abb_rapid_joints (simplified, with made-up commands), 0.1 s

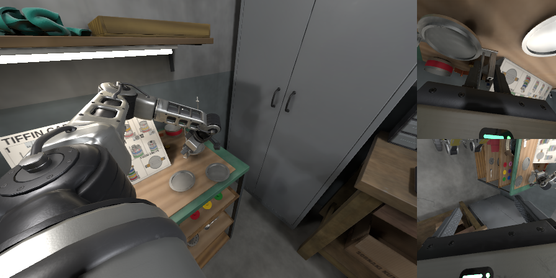R joints 150 89 -93 124 -35 103 -127, 223 -260 1268, 11 52 -85, -13 85 50, 110. L joints 95 73 -117 102 -115 100 -33, 345 504 943, -26 56 -78, -91 -42 0, 27. Torso joints 464. Base. Head 49 35. Camera 99 66 1353, 54 61 -58, 75 -66 0
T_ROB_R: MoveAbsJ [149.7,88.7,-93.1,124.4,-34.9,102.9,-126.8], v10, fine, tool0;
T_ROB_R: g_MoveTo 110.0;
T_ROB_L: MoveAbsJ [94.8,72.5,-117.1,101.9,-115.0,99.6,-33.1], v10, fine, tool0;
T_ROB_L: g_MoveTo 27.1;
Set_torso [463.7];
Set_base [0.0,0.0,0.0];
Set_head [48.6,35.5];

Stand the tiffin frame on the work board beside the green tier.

T_ROB_R: MoveAbsJ [149.7,88.8,-93.1,124.4,-34.9,103.0,-126.9], v10, fine, tool0;
T_ROB_L: MoveAbsJ [95.5,76.2,-117.8,109.3,-120.8,98.4,-37.9], v300, fine, tool0;
T_ROB_L: g_MoveTo 0.0;
Set_head [48.5,35.5];
